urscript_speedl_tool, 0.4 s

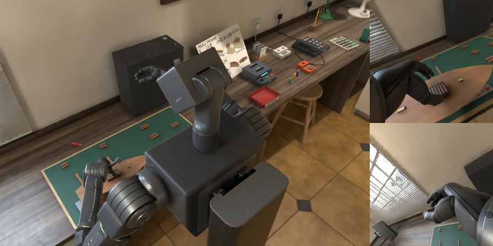R -176 671 980, -83 12 -54, -54 2 84, 18, tips 13 24 105, 20 55 105, 5 54 105, -8 33 55, -18 33 50. L -303 984 778, 31 91 28, 62 3 -78, 50, tips 13 -9 105, 20 -71 105, 5 -71 105, -8 -33 55, -18 -33 50. Base. Camera 1135, 0 68 73, 100 0 0

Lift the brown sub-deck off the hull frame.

speedl(in_tool([0.000, 0.000, 0.000, 0.00, 0.00, 0.00]), a=5) # right
rq_move(198) # right
set_thumb([0.000, 0.000, 0.000]) # right
set_index([0.000, 0.000, 0.000]) # right
set_middle([0.000, 0.000, 0.000]) # right
set_ring([0.000, 0.000, 0.000]) # right
set_little([0.000, 0.000, 0.000]) # right
speedl(in_tool([-0.021, -0.002, 0.046, 0.00, 0.00, 0.00]), a=5) # left
rq_move(117) # left
set_thumb([-0.002, -0.007, 0.000]) # left
set_index([0.000, 0.006, 0.001]) # left
set_middle([0.000, 0.006, -0.001]) # left
set_ring([0.000, 0.000, 0.000]) # left
set_little([0.000, 0.000, 0.000]) # left
set_base([0.000, 0.000, 0.000])
